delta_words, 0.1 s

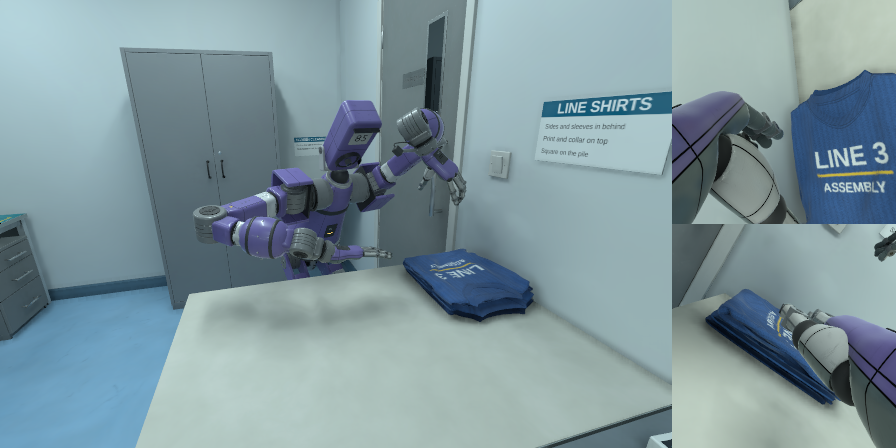R 68 448 895, 41 91 11, 87 -42 24, 30, tips 56 104 74, 27 143 97, 4 154 102, -18 145 97. L 302 207 938, 12 86 49, -76 -24 60, 96, tips 15 12 123, 21 -106 124, 4 -106 126, -12 -107 121. Base. Camera 1334, -1 30 95, 100 2 0

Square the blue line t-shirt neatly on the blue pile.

R left 11 up 19 near 20 tipaway 0t500500500i500500500m500499501r500500500 L right 0t500500500i500501500m500500500r500500501 B500500500
